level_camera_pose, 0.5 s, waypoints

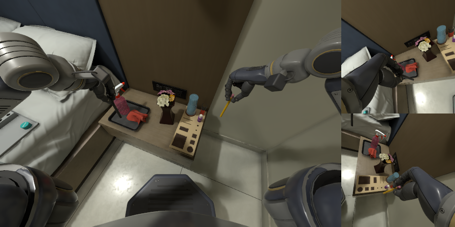R 213 322 297, 0 100 0, -57 0 82, 0, tips 15 37 124, 24 52 125, 7 51 125, -10 41 61, -22 40 56. L -216 324 297, 0 100 0, -8 0 -100, 2, tips 16 -37 124, 24 -54 125, 6 -54 125, -10 -41 61, -21 -40 55. Base. Head 0 54. Camera 756, 0 81 58, 100 0 0
R553580324500600500443500582000t500500500i500500500m500500500r500500500l500500500 L446581324500600500492500400002t500500500i500500500m500500500r500500500l500500500 B500500500 E500500

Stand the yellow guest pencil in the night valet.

R553580324500600500444500583000t500504499i499497499m500499500r500499501 L446581324500600500493500400000t501497499i500502500m500501499 B496485481
